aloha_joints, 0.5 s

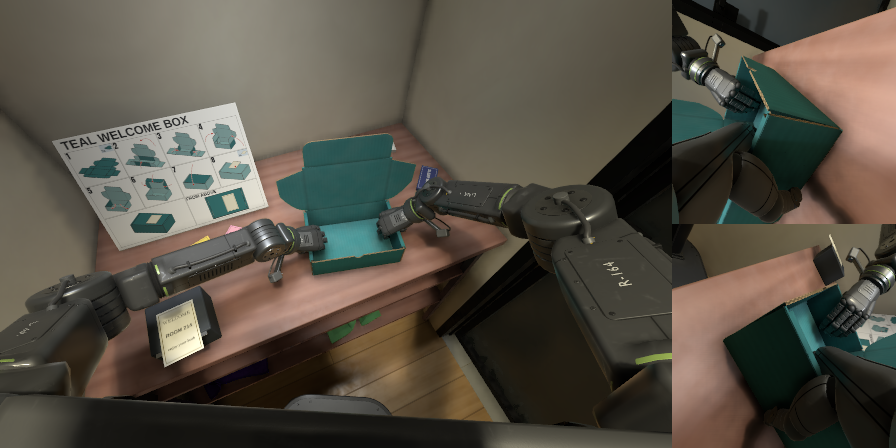R joints 72 20 -124 48 -26 40 54, 575 -122 835, 33 2 -94, -34 93 -10, 3, tips 14 24 105, 19 41 103, 5 40 104, -10 39 101, -22 39 91. L joints 38 37 -72 90 40 -33 -27, 513 92 845, 42 14 -90, -25 97 3, 20, tips 12 -24 103, 17 -56 104, 3 -57 104, -11 -58 102, -23 -61 92. Torso joints 845. Base. Head 3 54. Camera 122 2 1505, 58 3 -81, 5 -100 0
[0.663, 0.638, -1.250, 1.573, 0.694, -0.584, -0.463, 0.25, 0.012, -0.024, 0.103, 0.017, -0.056, 0.104, 0.003, -0.057, 0.104, -0.011, -0.058, 0.102, -0.023, -0.061, 0.092, 1.260, 0.345, -2.156, 0.836, -0.449, 0.693, 0.948, 0.04, 0.014, 0.024, 0.105, 0.019, 0.041, 0.103, 0.005, 0.040, 0.104, -0.010, 0.039, 0.101, -0.022, 0.039, 0.091, 0.845, 0.000, 0.000, 0.000, 0.050, 0.950]

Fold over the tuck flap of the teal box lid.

[0.663, 0.698, -1.112, 1.782, 0.677, -0.715, -0.157, 0.30, 0.012, -0.020, 0.104, 0.018, -0.058, 0.105, 0.003, -0.059, 0.105, -0.011, -0.059, 0.102, -0.023, -0.062, 0.092, 1.235, 0.318, -2.153, 0.794, -0.449, 0.695, 0.937, 0.00, 0.017, 0.057, 0.090, 0.017, 0.032, 0.099, 0.004, 0.035, 0.101, -0.010, 0.038, 0.100, -0.022, 0.039, 0.091, 0.844, 0.000, 0.000, 0.000, 0.050, 0.950]
